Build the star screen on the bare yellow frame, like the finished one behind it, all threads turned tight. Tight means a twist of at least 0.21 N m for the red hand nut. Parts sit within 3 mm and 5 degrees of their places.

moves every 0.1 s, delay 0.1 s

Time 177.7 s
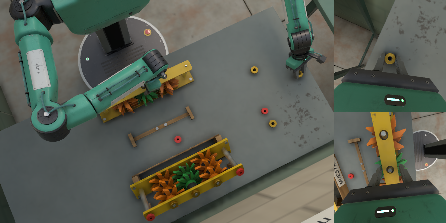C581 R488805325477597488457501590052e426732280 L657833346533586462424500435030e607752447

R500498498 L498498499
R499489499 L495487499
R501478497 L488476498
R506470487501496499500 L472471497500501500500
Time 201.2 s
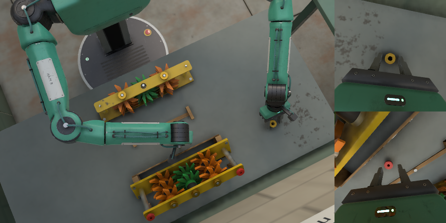C581 R521830276500600500400500508044e430759279 L625833291522587455410500457047e606751401

L500500500500500500460
L500500500500500500460
L499500499500500500464
L499500499
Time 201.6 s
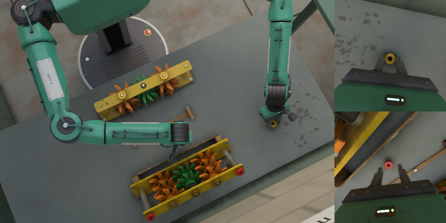C581 R521830276500600500400500508044e430759279 L625833290522587455410500457031e606751401

L499499499
L497489501
L492478502
L479470505e502484511
L465470509e502482513
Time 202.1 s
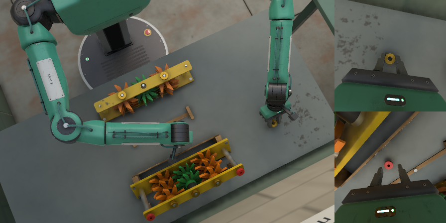C581 R521830276500600500400500508044e430759279 L624829291522587455410500457031e606749403

L455474511e502485513
L450481512e501488510
L450484512
L448485513
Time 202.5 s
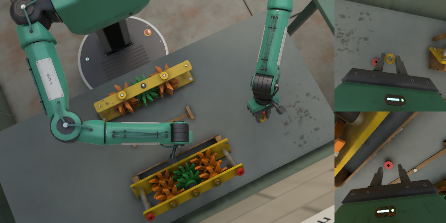C581 R521830276500600500400500508044e430759279 L604817296522587455410500457031e607742408

L448484513
L449484512
L448484512e497490493
L448484512e496488490
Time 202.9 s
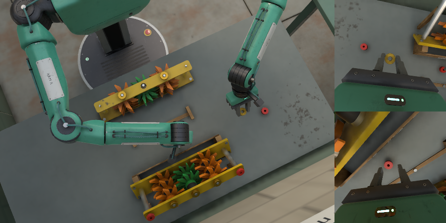C581 R521830276500600500400500508044e430759279 L585811301522587455410500457031e607740408

L449484512500500500500e495489487
L450485512e495488486
L449485512e492488480
L449485512e491486478
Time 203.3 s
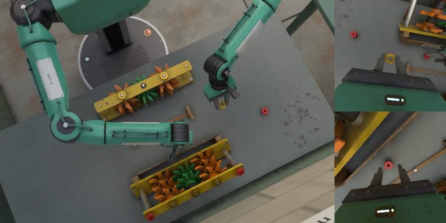C581 R521830276500600500400500508044e430759279 L561803307522587455410500457031e604733401

L449484512e488484475
L450484512500499500500e486484472
L449484512e483483469
L449485512e480482467
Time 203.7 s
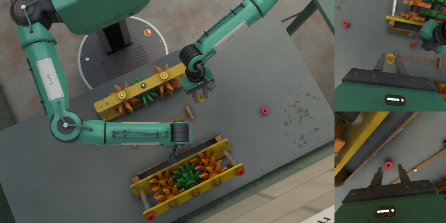C581 R521830276500600500400500508044e430759279 L542797311522587455410500456031e600728392

L449485512e478481467
L450485512e473480466
L449486512e469480464
L448489512e466481463
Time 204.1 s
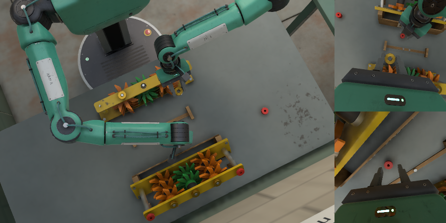C581 R521830276500600500400500508044e430759279 L518790317522587455410500456031e586718374

L447493513e461484462
L448498512e457489461
L457507510e462495466
L469515507500500501500e470502473
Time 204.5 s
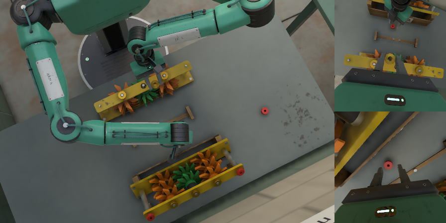C581 R521830276500600500400500508044e430759279 L495787323522587455410501456031e569713357

L483517504
L493514502
L498508500
L499503500
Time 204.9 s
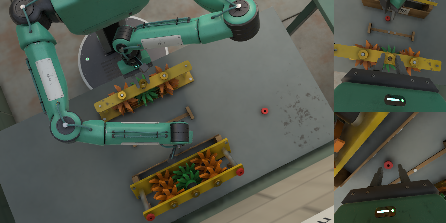C581 R521830276500600500400500508044e430759279 L489794324522587455410500456031e564716352

hold
hold
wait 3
L501500499
hold
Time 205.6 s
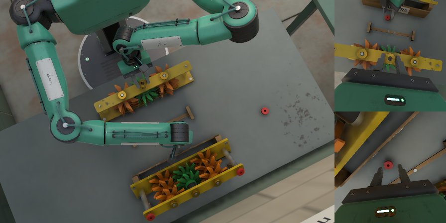C581 R521830276500600500400500508044e430759279 L489794324522587455410500456031e564716352

hold
hold
L500502499
L500504499
L500505499
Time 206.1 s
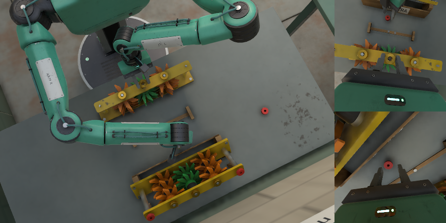C581 R521830276500600500400500508044e430759279 L489794324522587455410500456031e565716352

L500506499
L500506499
L499506499
R500502499 L500506499
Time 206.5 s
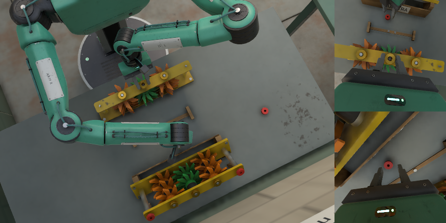C581 R521830276500600500400500508044e430759279 L489796324522587455410500456031e564718351

R501504499 L500504500
R502506500 L500503500
R503506500
R502506500 L500502499
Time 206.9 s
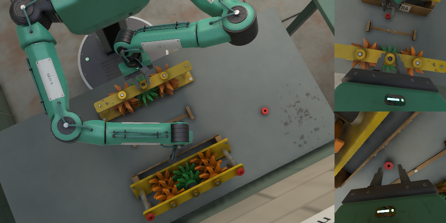C581 R522831276500600500400500508044e431760279 L489798324522587455410500456031e564718350

R502506499 L500502499
R502507499 L500503499500499500500
R501507500 L500503500500497500500
R500506500 L500503500500495500500
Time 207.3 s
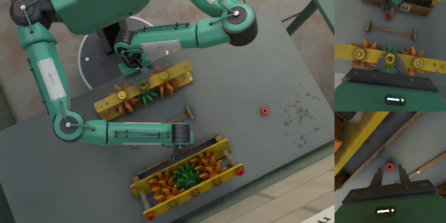C581 R523833276500600500400500508044e432761280 L489799324522587455410500456031e564719350

R500506499 L500503499500494500500
R500506499 L500504499500493500500
R500507500 L501504499500490500500
R500507500 L501505500500488499500
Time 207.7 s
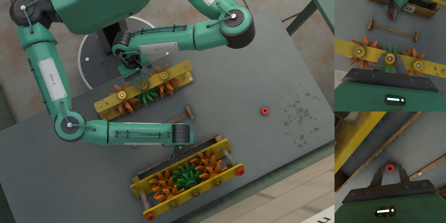C581 R523836276500600500400500508044e432763280 L489800324526587458415500447031e561720348

R500506500 L501505500500486499500
R500505499 L501507499500484500500
R500504499 L501508499500486501500
L501508499500492501500
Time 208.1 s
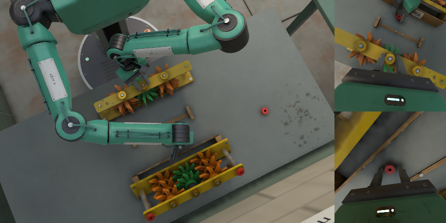C581 R523838276500600500400500508044e433764280 L489801324536586464429500430031e556721344

hold
hold
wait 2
L500501499500500500500
hold
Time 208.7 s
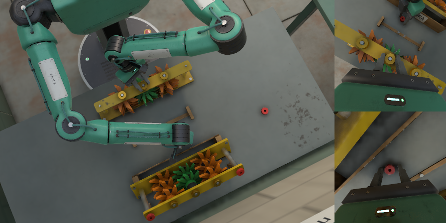C581 R523838276500600500400500508044e433764280 L489801324537586465432499427031e556721344

hold
hold
L500500500
hold
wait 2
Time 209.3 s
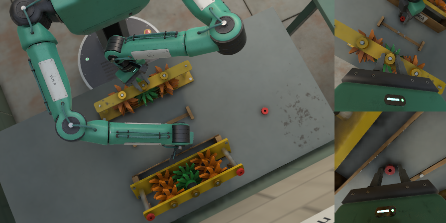C581 R523838276500600500400500508044e432764280 L489801324537586465432499427031e556721344

R500501500500500500460 L500501499500500500511
R500501500500500500460
R500501500500500500460
R500501500500500500490
R500501499500500500490 L500499500
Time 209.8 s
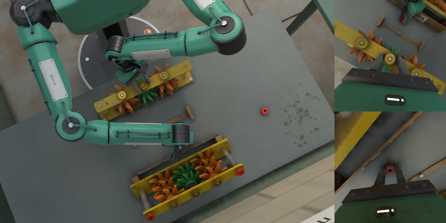C581 R523838276500600500400500508028e432764280 L489801324537586465432499427042e556721344

R500501499500500500490 L501492500501500500500
R500499500 L504483499502500501500
R499492500 L517477496502500501503
R497483501 L533476494502500502500
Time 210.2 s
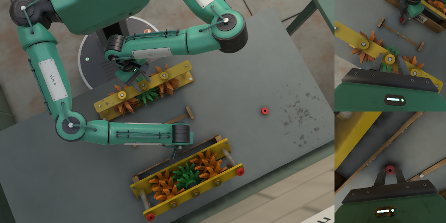C581 R523838276500600500400500508028e432763280 L490796324536587466432500427042e560718348

R491474504 L546485493503501503500
R484468507500499500500 L552497493504501503500
R475470509500498500500 L552507492504501503500
R469475511501497500500e470482491 L552511491504501504500
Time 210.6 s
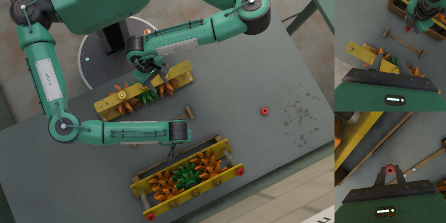C581 R518826278500600499400500508028e424757277 L510791321532590470431500428045e581720365

R467478512501497501500 L552515492505501504500
R466478513501497501500 L552516492505501504500
R466479513501496501500 L551517492505502504500
R466479512500496500500 L551517492505502505500e524516539
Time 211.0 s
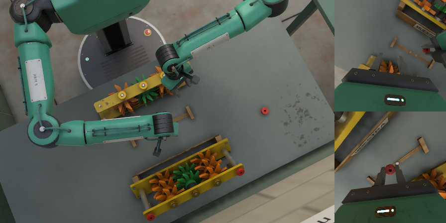C581 R504816283500600500400500503028e410751274 L533797318525594476429501429045e596729383

R466479513500496500500 L550517492506502505500
R466479513501496500500 L551517492506501505500
R466479513501496501500e468487500 L551517492506501505500
R466479512500496501500e471484502 L551517492505502504500
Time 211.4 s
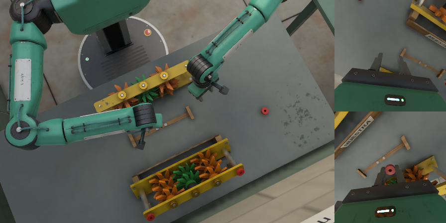C581 R489807289500600500400500497028e397746273 L555804315517597483428501431045e603736397

R466480513500496501500 L550516492505502504500
R465481513501495500500 L551516492505501504500
R464482513501495500500 L551517491505501505500
R464482513500496500500 L551517491505502504500e502507504
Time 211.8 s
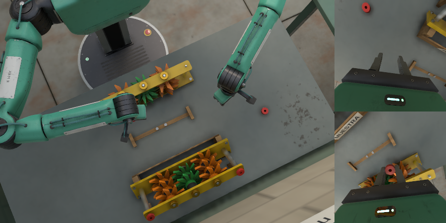C581 R475798294500600500400500490028e383741275 L577811312510599490426501433045e606741402

R464483513500496501500 L552516492505502504500
R464483513501496501500 L552515492505501503500
R465483513501497500500 L552517492504501503500
R465485513500497500500 L550518491503501503500
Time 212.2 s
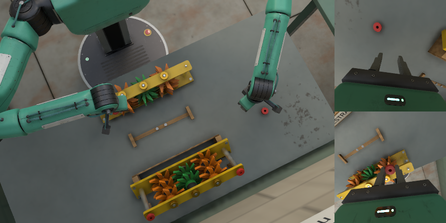C581 R460790300500600499401500485028e368738278 L599818309503600497424500434045e606745401

R469493511e471497511 L541520492502501502500
R476502509501498501500e478498509 L528522494
R484508505e485504505 L516520496501500500500
R492509502e492506502 L508515498
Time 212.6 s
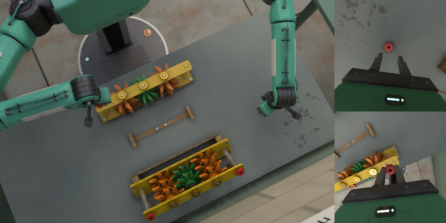C581 R448788305500600500402500482028e358738282 L615827307500600500424500435045e605750396

R497507500e498502501 L503509498
hold
hold
hold
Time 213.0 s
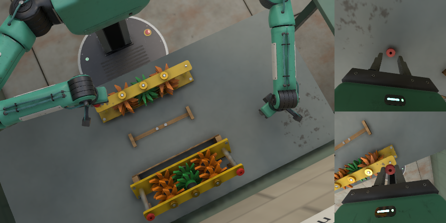C581 R447790305499600500402499482028e357739282 L616830307500600500424500435045e604752395

hold
hold
R500511499
R499522499
R499524499
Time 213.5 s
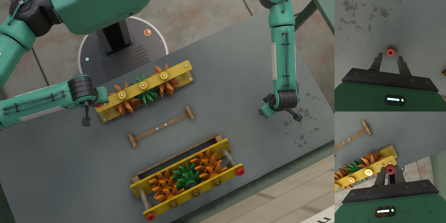C581 R447793305500600500402500482028e357741282 L616829307500600500424500435045e604751395

R499520499
R500514500
R500511500
R500508499
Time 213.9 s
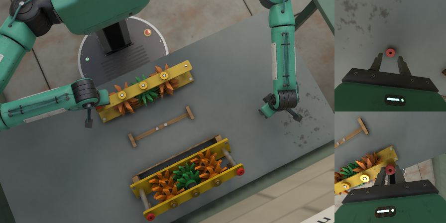C581 R447800305500600500402500482028e357744281 L616829307500600500424500435045e604751395

R500507499500504500500
R499505498500525500500
R499505498500548500500e498499500 L500502499
R498505498500559500500e500496501 L501508497
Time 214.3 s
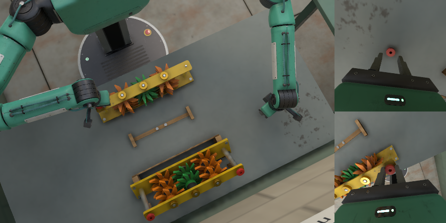C581 R447801305500600500400500505028e357745281 L616829307500600500424500435045e604751395

R498505498501562500500e499497501 L502514496
R498505499501561500500e500498501 L501516497
R497505499501562500500 L499514498
R497505499501562500500 L499510499e500500498
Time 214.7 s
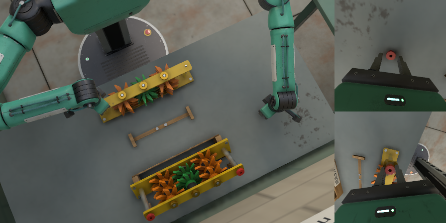C581 R447801305500600500441500580028e357743282 L617835306500600500424500435045e604754394

R497505500501558500500 L500506499e499498497
R497505500501537500500 Le500499498
L499501499
hold
